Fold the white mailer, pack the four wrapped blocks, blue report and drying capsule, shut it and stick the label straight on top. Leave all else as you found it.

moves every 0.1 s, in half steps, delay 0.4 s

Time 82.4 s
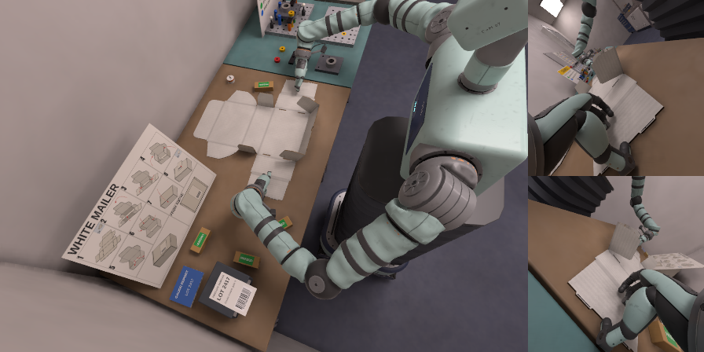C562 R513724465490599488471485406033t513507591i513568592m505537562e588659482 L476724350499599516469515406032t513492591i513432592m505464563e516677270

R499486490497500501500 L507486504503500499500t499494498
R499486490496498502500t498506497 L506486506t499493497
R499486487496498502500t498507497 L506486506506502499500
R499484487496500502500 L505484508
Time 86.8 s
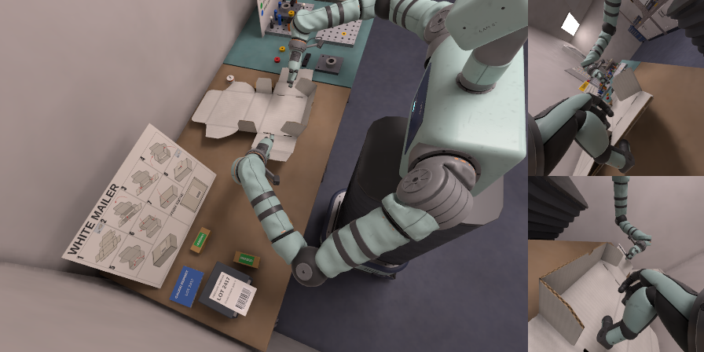C562 R503696441482595476474472408030t513510591i513568592m505537562e586655482 L483696376499595531468529410029t513490591i513432592m505464563e507672281

R506518506 L501518491t500499500
R510518521 L495520478
R512522529 L493524470
R511524531 L491524466
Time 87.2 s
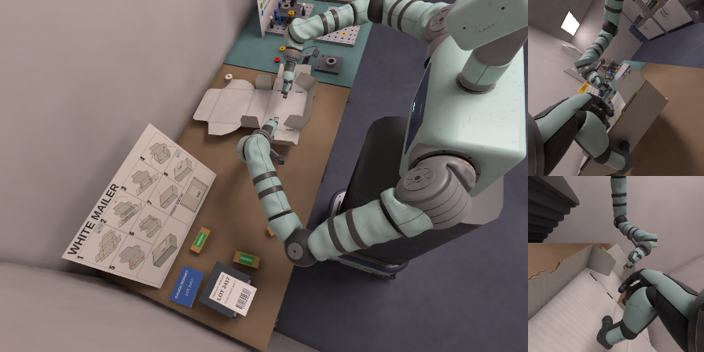C562 R499696430482595476474472408030t513510591i513568592m505537562e581657480 L486696387499595531468530410030t512491591i513432592m505464563e506673288

R511524528 L492524469
R510524525 L493524474
R509524520 L493524477
R508522517 L496524481
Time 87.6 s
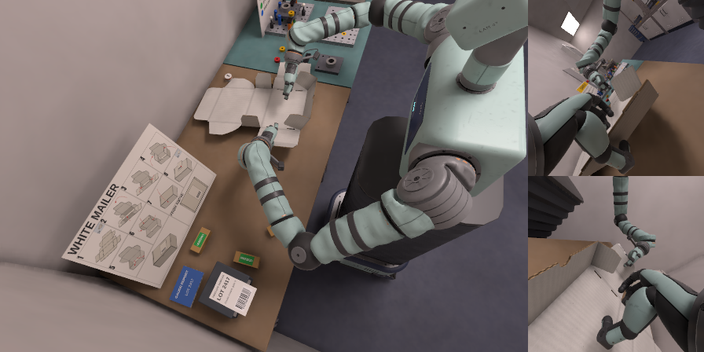C562 R501702436481595475474471408030t513510591i513568592m505537562e584659480 L484702381499595532468530410029t513490591i513432592m505464563e508676283

R506522513 L498522485
R505522508501500498500 L499522490498500499500t501500500
R504522505499500497500 L499522494
R502520501499500497500 L499520497497500498500
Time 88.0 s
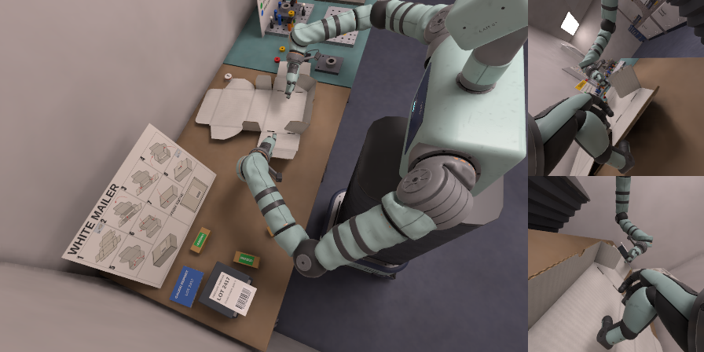C562 R503708440481595475474471408030t513510591i513568592m505537562e586662480 L483708377499595532468530410029t513490591i513432592m505464563e511678281

R499516497502500497500e488500497 L501516498497500498500
R500512496 L502512501497500498500
R502504497501500498500 L503506502t499500500
L503498499
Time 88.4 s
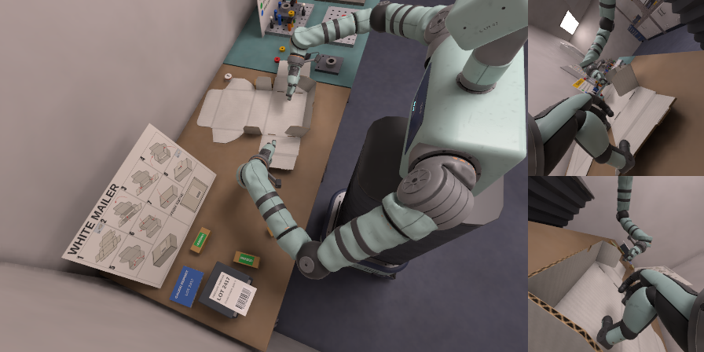C562 R503714442483595475473471408030t513510591i513568592m505537562e585665478 L482714375501595530469529410029t513490591i513432592m505464563e512680281

R502482501501500503500 L503482495503500502500
R502466504498500506500 L501468491505500503500
R506458506 L499460490502500504500
R506458509501500503500 L499458487502500504500
